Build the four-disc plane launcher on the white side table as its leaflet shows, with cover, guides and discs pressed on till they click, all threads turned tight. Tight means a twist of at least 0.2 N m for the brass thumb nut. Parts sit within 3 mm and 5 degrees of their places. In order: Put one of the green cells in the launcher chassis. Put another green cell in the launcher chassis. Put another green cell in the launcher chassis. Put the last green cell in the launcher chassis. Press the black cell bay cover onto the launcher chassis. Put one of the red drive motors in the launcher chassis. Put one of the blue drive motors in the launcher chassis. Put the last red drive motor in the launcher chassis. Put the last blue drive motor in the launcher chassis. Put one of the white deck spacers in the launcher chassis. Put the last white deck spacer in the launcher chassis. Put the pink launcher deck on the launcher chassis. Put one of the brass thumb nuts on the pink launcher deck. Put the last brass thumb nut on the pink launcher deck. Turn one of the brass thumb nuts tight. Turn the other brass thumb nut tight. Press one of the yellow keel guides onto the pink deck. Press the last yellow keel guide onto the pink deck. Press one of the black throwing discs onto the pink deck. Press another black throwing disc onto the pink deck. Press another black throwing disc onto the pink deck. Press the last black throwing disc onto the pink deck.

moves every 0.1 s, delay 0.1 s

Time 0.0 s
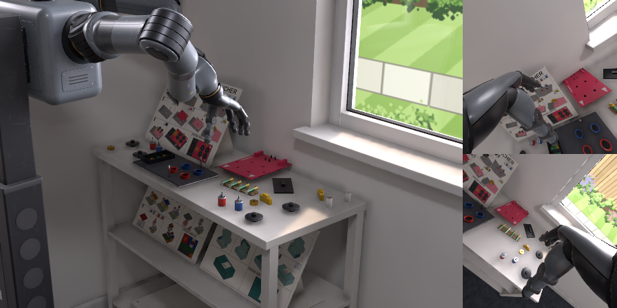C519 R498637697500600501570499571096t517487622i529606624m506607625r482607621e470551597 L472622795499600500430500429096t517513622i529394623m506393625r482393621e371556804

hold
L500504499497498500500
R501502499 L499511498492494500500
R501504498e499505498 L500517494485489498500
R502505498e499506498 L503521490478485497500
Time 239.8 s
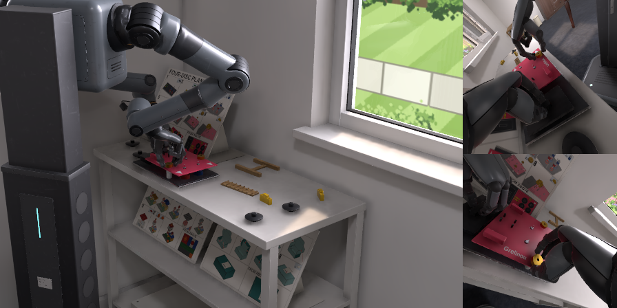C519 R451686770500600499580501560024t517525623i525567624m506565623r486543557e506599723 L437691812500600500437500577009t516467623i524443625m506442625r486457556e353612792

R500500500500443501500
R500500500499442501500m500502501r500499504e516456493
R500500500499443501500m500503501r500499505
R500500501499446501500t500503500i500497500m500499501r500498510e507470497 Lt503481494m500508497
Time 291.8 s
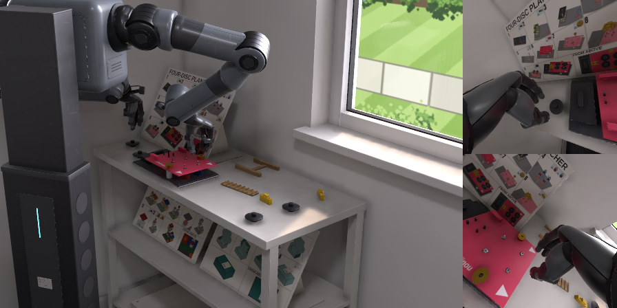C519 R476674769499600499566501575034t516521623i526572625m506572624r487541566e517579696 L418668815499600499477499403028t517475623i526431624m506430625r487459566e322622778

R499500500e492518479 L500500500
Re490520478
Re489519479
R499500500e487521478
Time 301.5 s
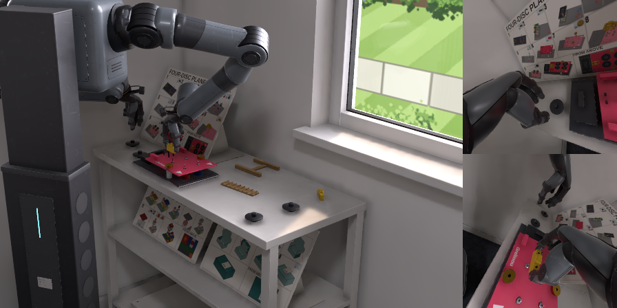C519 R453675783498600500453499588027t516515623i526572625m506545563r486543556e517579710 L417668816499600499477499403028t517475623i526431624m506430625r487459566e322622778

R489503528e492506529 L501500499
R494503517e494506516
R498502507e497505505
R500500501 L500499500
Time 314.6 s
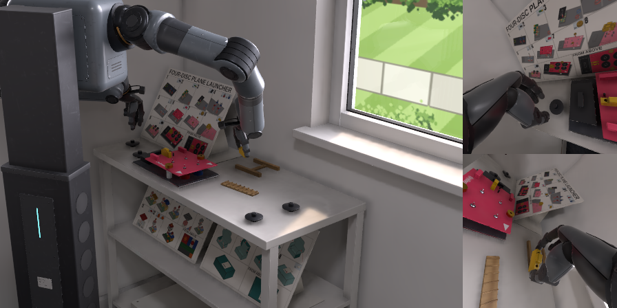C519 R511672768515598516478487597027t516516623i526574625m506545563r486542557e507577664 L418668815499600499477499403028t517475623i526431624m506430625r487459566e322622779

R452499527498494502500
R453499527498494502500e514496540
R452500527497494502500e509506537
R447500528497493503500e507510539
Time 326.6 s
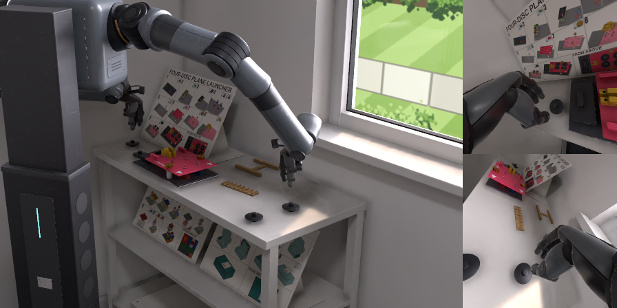C519 R548679712500600503484497599021t517528623i525566625m506565624r487540567e501572653 L418668815499600499477499403028t517475623i526431624m506430625r487459566e322621779

R501514500499500500500
R499505501
hold
hold
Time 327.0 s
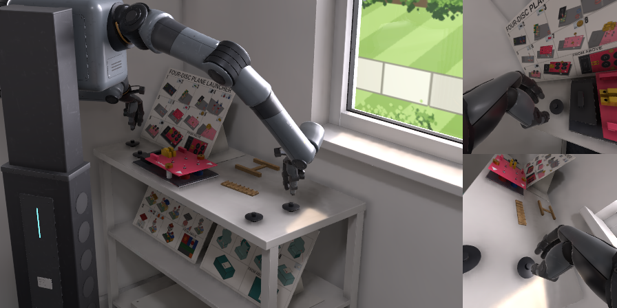C519 R548684712499600502484498599021t517528623i525566625m506565624r487540567e501578655 L418668815499600499477499403028t517475623i526431624m506430625r487459566e322621779

hold
R500499499
R500505499
R500515499
R500522500
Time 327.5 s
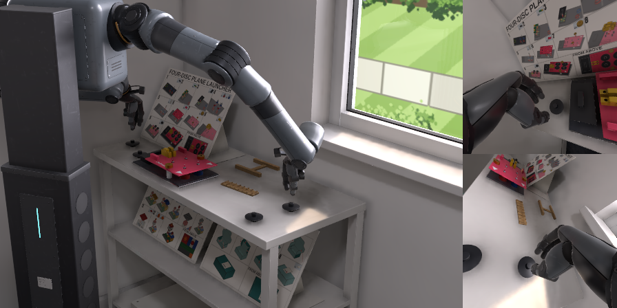C519 R548684711499600502484498599021t517528623i525566625m506565624r487540567e501579655 L418668815499600499477499403028t517475623i526431624m506430625r487459566e322621779

R500521500 L501500500
R500516500
R500512500
R499508500 L499500500
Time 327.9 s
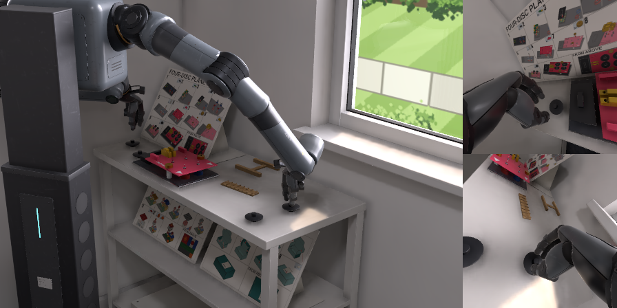C519 R548693712499600502484498599021t517528623i525566625m506565624r487540567e500586657 L418668815499600499477499403028t517475623i526431624m506430625r487459566e322621779

hold
hold
hold
hold
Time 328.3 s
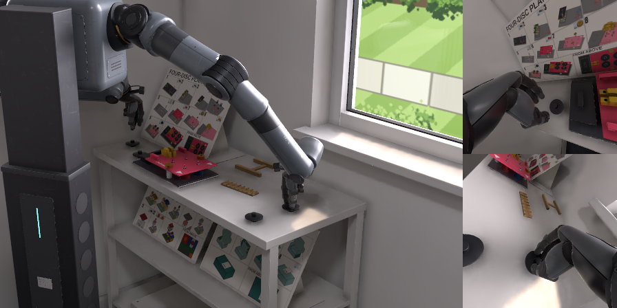C519 R548695712499600502484498599021t517528623i525565625m506565624r487540567e500588658 L418668815500600499477499403028t517475623i526431624m506430625r487459566e322621779

R500501499
R500500499t500502500i500497500m500497500
Rt500504500i500495500m500495500
Ri499494500
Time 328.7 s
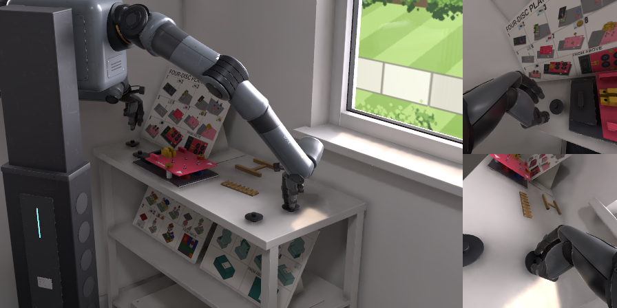C519 R548695712499600502484498599020t517528623i525565625m506565624r487540567e500588658 L418668815499600499477499403028t517475623i526431624m506430625r487459566e322621779

Rt500504500i499494500m500495500
Rt500504500i499494500m500495500
Rt500504500i499494499m500495500
Rt500499500m500499500
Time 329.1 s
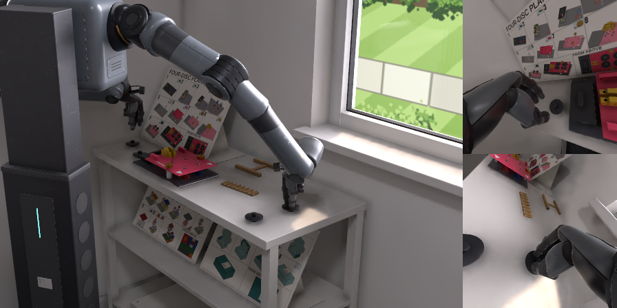C519 R548695712499600502484498599010t517532624i525559625m506559625r487540567e500588658 L418668815499600499477499403028t517475623i526431624m506430625r487459566e322621779

Rt500504499i500497499m500499499r500500499
Rt501508498i500497499m500498499r500500497
Rt501507498i500498499
Ri500497499r500500497
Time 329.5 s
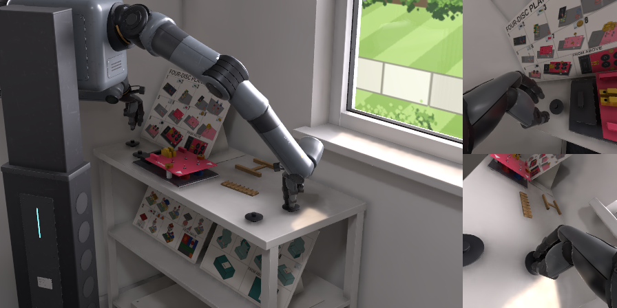C519 R548695711499600502484498599009t517532624i524557625m506558625r487540566e500588658 L418668815499600499477499403028t517475623i526431624m506430625r487459566e322621779

Rr500500497
Rt500505499
R500499500r500501498
R500495501 L499500500
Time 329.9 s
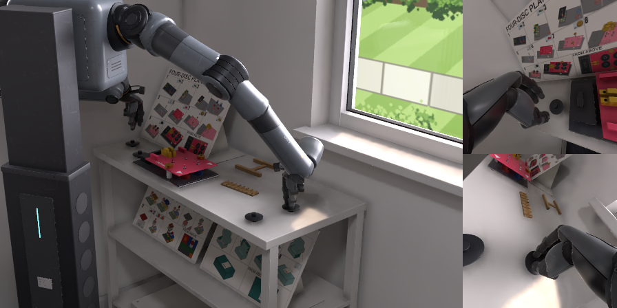C519 R548695711499600502484498599008t517533623i524557625m506558625r487540562e500588658 L418668815499600499477499403028t517475623i526431624m506430625r487459566e322621779

R500489501
R500478501
R499468501
R492460506500495500500
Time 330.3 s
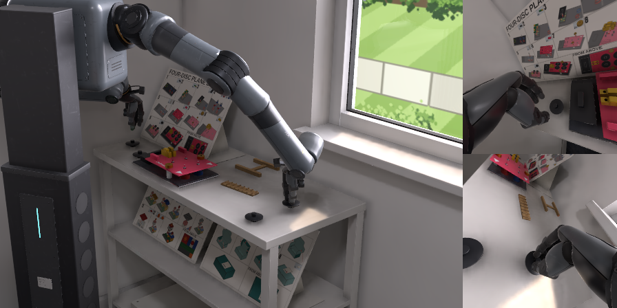C519 R548690712499600502484498599008t517533624i524557625m506558625r487541561e500583656 L418668815499600499477499403028t517475623i526431624m506430625r487459566e322621779

R483459514500489500500t501506498r500500499
R471471527500482501500i500496499m500497498
R461486536500476501500t501507498m500496498r500500498
R456496541500472500500r500501498
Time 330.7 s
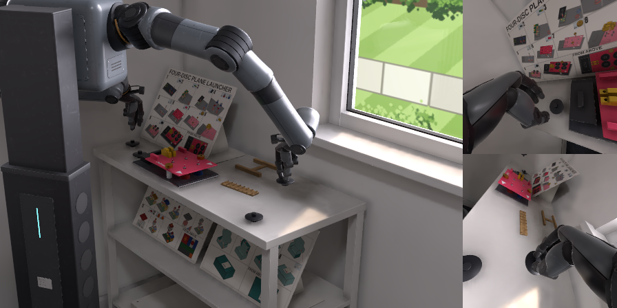C519 R541674717500600501470499595008t517533623i524557625m506558625r487541560e503568655 L417668815499600499477499403028t517475623i526431624m506430625r487459566e322621779

R455499541500472500500m500497499
R456499540500472501500
R456499539500472501500
R457499539500472501500 L501500500
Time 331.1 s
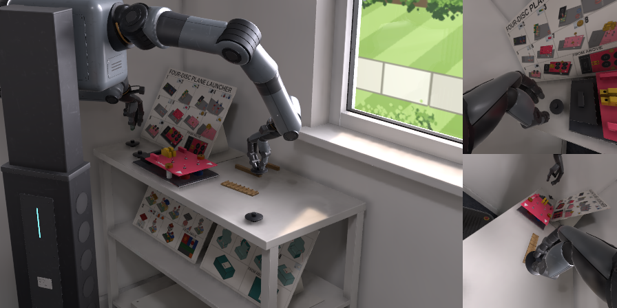C519 R522673735500600501434499575008t517533623i524557625m506558625r487542558e509567664 L418668816499600499477499403028t517475623i526431624m506430625r487459566e322621779

R456499539500473501500 L501500500
R456498540500473501500
R456498540500472500500
R456497541500472500500
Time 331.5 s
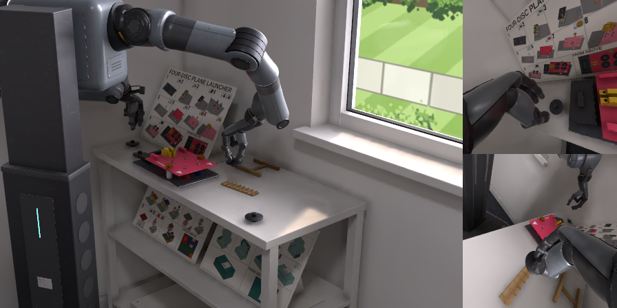C519 R503673752499600501409498542008t517533623i524557625m506558625r487542558e513574676 L418668815499600499477499403028t517475623i526431624m506430625r487459566e322621779

R455496541500473500500 L498500500
R458495539500474501500
R462495535500477501500
R470496527500482500500
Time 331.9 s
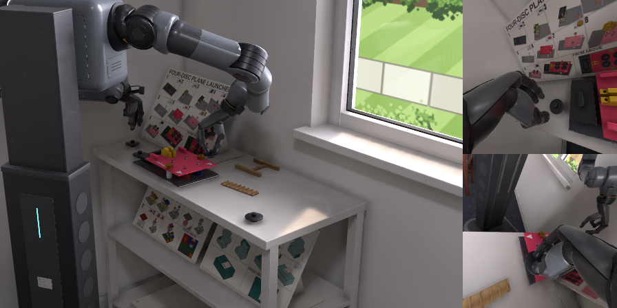C519 R484672769499600500400499501008t517533623i524557625m506558625r487542558e514587694 L417668815499600499477499403028t517475623i526431624m506430625r487459566e322621778

R479497518500487500500
R490498509 L501500499
hold
L501499500
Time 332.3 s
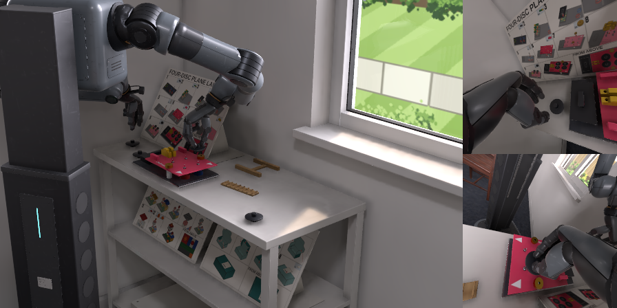C519 R474670777499600500402499481008t517533623i524557625m506558625r487542558e512592706 L417668816499600499477499403028t517475623i526431624m506430625r487459566e322621778

hold
R500501500 L500500500
R500511500
R500520500500499501500
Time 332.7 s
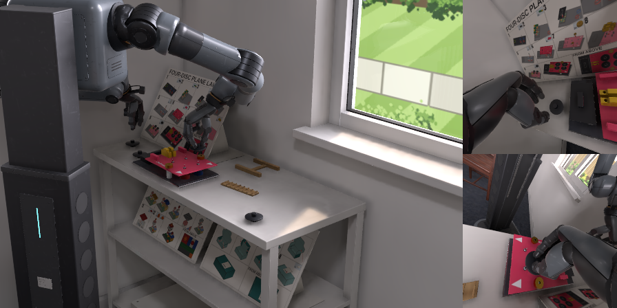C519 R474670777498600500402498482008t517533623i524557625m506558625r487542558e512593706 L418668815499600499477499403028t517475623i526431624m506430625r487459566e322621779

R499519501 L499500500
R499513501
R499507500
hold
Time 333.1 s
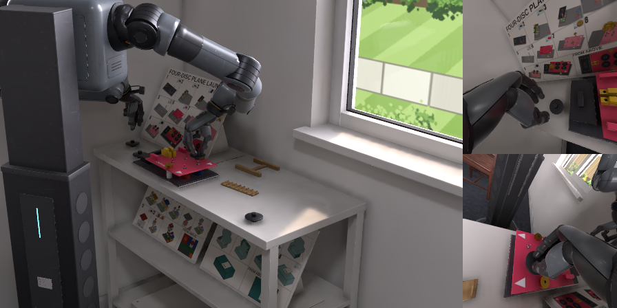C519 R474677778497600500402497481008t517533623i524557625m506558625r487542558e510596708 L418668815499600499477499403028t517475623i526431624m506430625r487459566e322621778

hold
hold
hold
hold
hold
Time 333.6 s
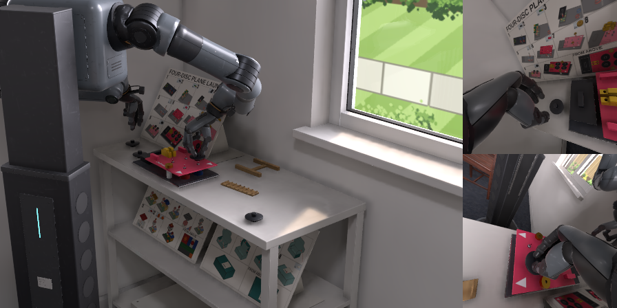C519 R474679777497600500402498481008t517533623i524557625m506558625r487542558e510597708 L418668815499600499477499403028t517475623i526431624m506430625r487459566e322621778

R501500499
R502500499 L501500500
hold
hold
hold
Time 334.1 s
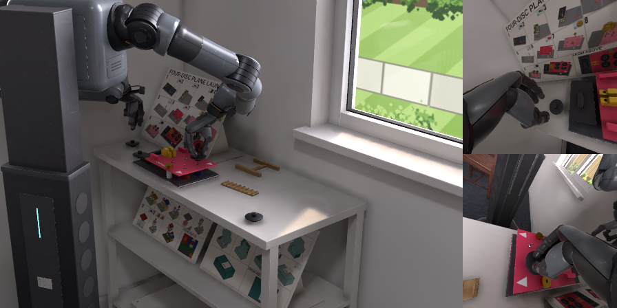C519 R475679777497600500402498481008t517533623i524557625m506558625r487542558e510596708 L418668815499600499477499403028t517475623i526431624m506430625r487459566e322621779

R499501500499500500500
R499502500
R499504500
R499506501
R500505500
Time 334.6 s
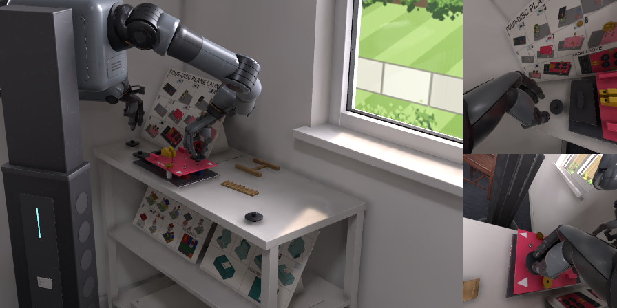C519 R474680777497600499402497481008t517533623i524557625m506558625r487542558e510597708 L418668815499600499477499403028t517475623i526431624m506430625r487459566e322621779

hold
R500500500
hold
hold
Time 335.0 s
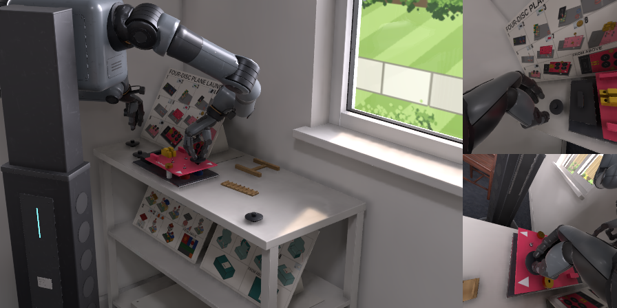C519 R474681777497600499402497481008t517533623i524557625m506558625r487542558e509598709 L418668816499600499477499403028t517475623i526431624m506430625r487459566e322621779

hold
R501503500t502511497i500494498m500495498
R501506500t502513496i499493497m500494497r500500499
R500508500
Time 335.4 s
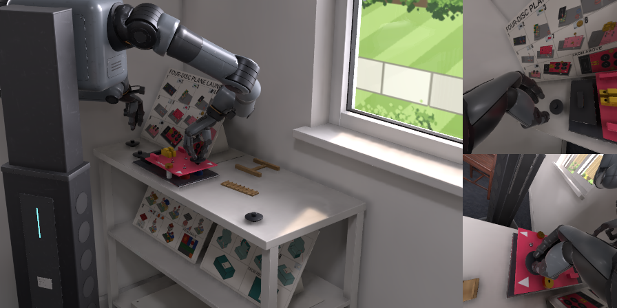C519 R474681777497600499402497481008t517533623i524557625m506557624r487542558e509598709 L418668815499600499477499403028t517475623i526431624m506430625r487459566e322621779

R500510499t502513496
R500513499r500501499
R500515500499500499500 L500500501
hold
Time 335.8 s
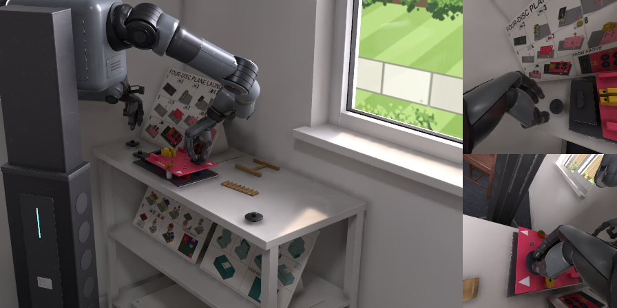C519 R474682777498600500402498481007t517533623i524556624m506557624r487542557e509599709 L417668815500600500477499403028t517475623i526431624m506430625r487459566e322621779

hold
R501509499
R501504499
R501500499
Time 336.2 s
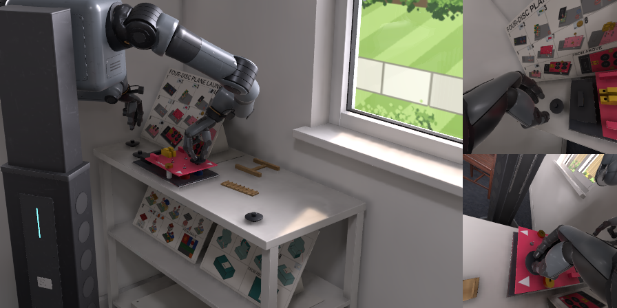C519 R474682777499600499402499481007t517533623i524556624m506556624r486543557e509598710 L417668815500600500477499403028t517475623i526431624m506430625r487459566e322621778

R500497499
hold
R500498499 L500500499
hold
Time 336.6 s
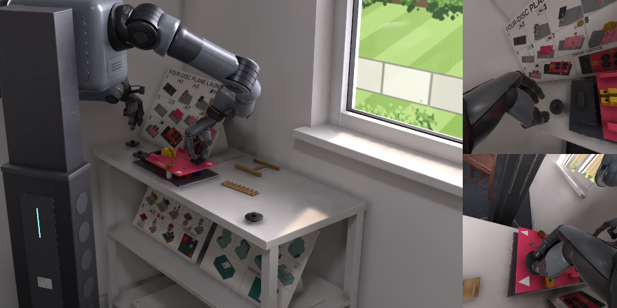C519 R474682777498600499402498481007t518533623i524557625m506557624r486543557e509598709 L418668816499600499477499403028t517475623i526431624m506430625r487459566e322621779

hold
Rt500509497i499494498m500495498 L500500500
Rt500503499i500498499m500498499
Rt500499500i500501500m500501500
Rt500499500
Rt500498500i500502500m500502500
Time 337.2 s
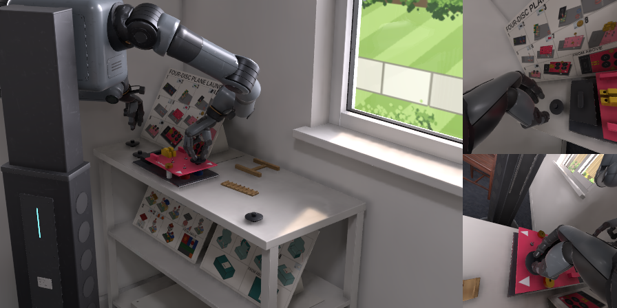C519 R474682777498600499402498481009t517532623i524558625m506558625r486543557e509598709 L418668816499600499477499403028t517475623i526431624m506430625r487459566e322621778

R500499500t500498500i500503500m500502500
Rt500495500i501507500m500506500r500499501
Rt500497500m500506500r500499505
hold
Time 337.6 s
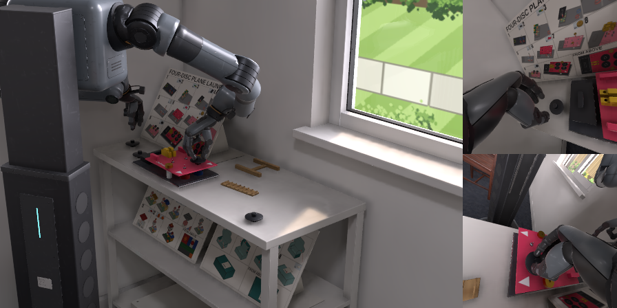C519 R474681777498600499402498481017t517529623i525562625m506562624r486543557e509598709 L418668815499600499477499403028t517475623i526431624m506430625r487459566e322621778

R499500500r500499505 L499500500
R499499500r500499505
R500492499
R503484496r500499503
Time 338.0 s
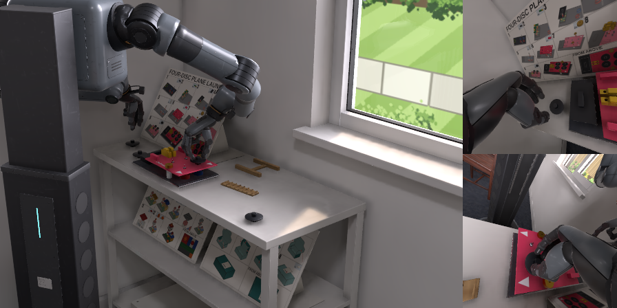C519 R474681777498600499402498481021t517528623i525565625m506565625r487541564e509598709 L418668816499600499477499403028t517475623i526431624m506430625r487459566e322621778

R509481484500499500500r500499502
R516483470500498500500
R522490458500498500500e509479464
R527496450500498500500 L501499499
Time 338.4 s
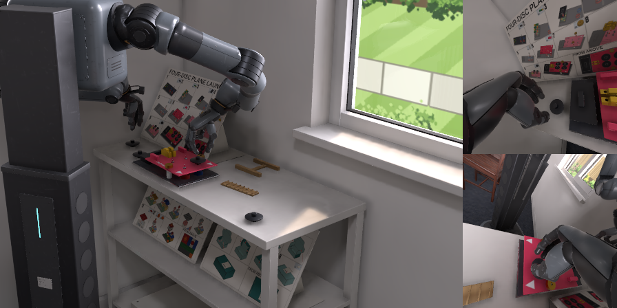C519 R478674771499600499402499480021t517528623i525565625m506565625r487540566e513591702 L417668816499600499477499403028t517475623i526431624m506430625r487459566e322621778

R528499447500497501500
R528500447500497501500
R528501448500497500500
R527500449500497500500 L499500500
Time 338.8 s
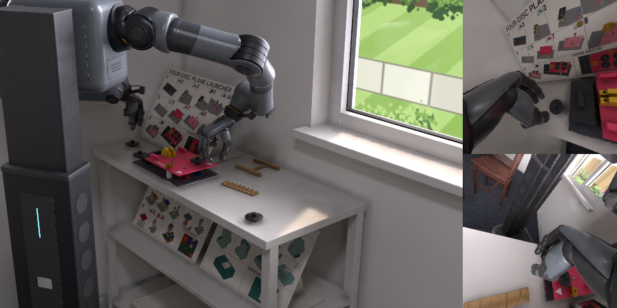C519 R492673746498600500403498476021t517528623i525565625m506565625r487540567e515579686 L418668815499600499477499403028t517475623i526431624m506430625r487459566e322622779

R527500448500497500500 L499500500
R527500448500497500500
R528501447500497500500
R528501448500498500500
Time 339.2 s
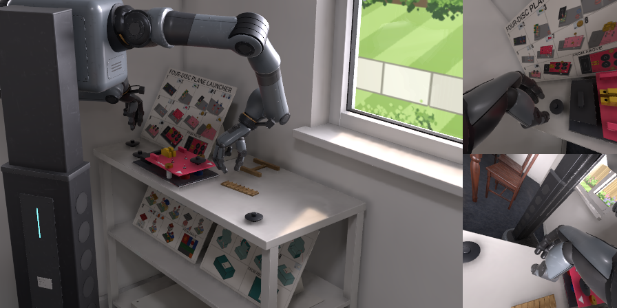C519 R503673724498600501404499472021t517528623i525565625m506565625r487540567e514564677 L418668815499600499477499403028t517475623i526431624m506430625r487459566e322622779

R528501448500498500500
R527503449500497500500
R524511454500497500500 L501500500
R520519461
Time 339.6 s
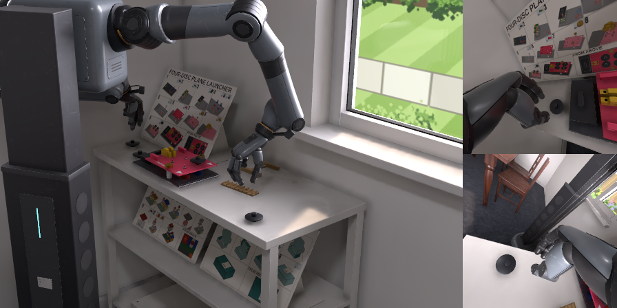C519 R516675702498600502405499468021t517528623i525565625m506565625r487540567e513554675 L418668816500600499477499403028t517475623i526431624m506430625r487459566e322622779

R511523478500499500500
R504522492
R500514500
hold
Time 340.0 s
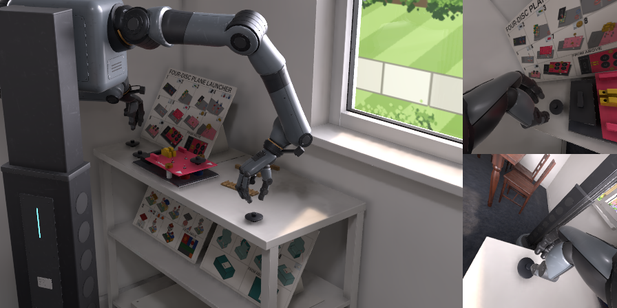C519 R520684694498600502405499467021t517528623i525565625m506565625r487540567e512562672 L418668815499600499477499403028t517475623i526431624m506430625r487459566e322622779

R499500501 L498500501
L498500500
R500501500
R501510500 L501500499
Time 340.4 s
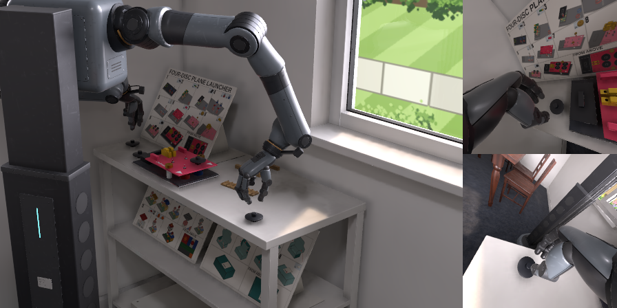C519 R519685694498600502406499467021t517528623i525565625m506565625r487540567e512563672 L417668816499600499477499403028t517475623i526431624m506430625r487459566e322622779

R500520500
R500522500
R500519499
R499514500
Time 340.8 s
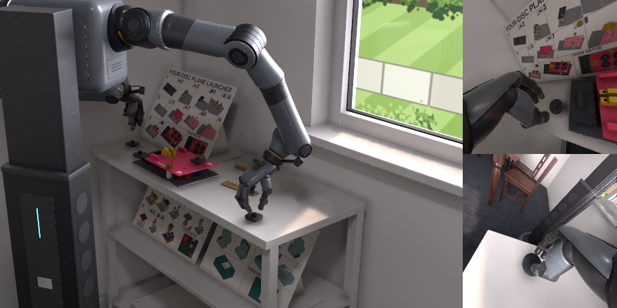C519 R520692694498600502405499467021t517528623i525565625m506565625r487540567e512571671 L418668815499600499477499403028t517475623i526431624m506430625r487459566e322622778

R499510500
hold
hold
R500501500
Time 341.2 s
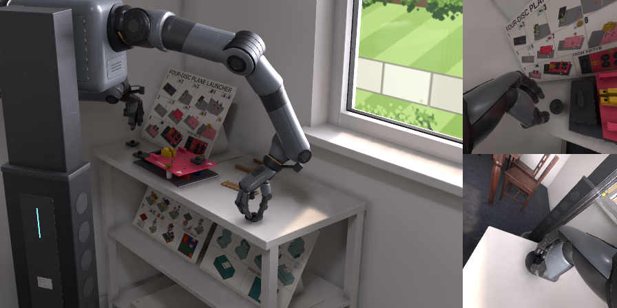C519 R519695694498600502405499467021t517528623i525565625m506565624r487540567e511575671 L418668815500600499477499403028t517475623i526431624m506430625r487459566e322622779

hold
Ri500501500
R500500500t500503500i500496500m500496500
Rt500504500m500495500
Ri500495500m500495500
Rt500504500i500495500m500495500 L499500500
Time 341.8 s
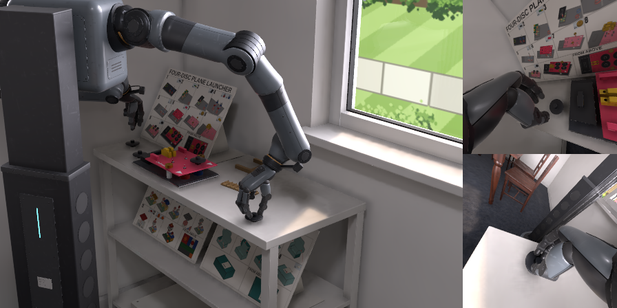C519 R520695694498600502405499467016t517530623i525562625m506562625r487540567e511575671 L418668815499600499477499403028t517475623i526431624m506430625r487459566e322622778

Rt500504500i500495500m500495500 L500500500
Ri499495500m500495500
Rt500499500i499494500m500500499
Rt500501500i500499500m500499500
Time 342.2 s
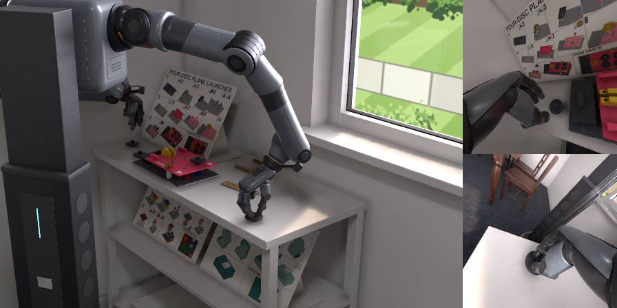C519 R519695694498600502405499467009t517532624i524558625m506558625r487540567e511575671 L418668815500600499477499403028t517475623i526431624m506430625r487459566e322622778

Rt500506499i500498499m500497499r500500499
Rt501509498m500496499r500500497
Rt501506499m500497499
Rt501507498i500497499m500496498r500500497
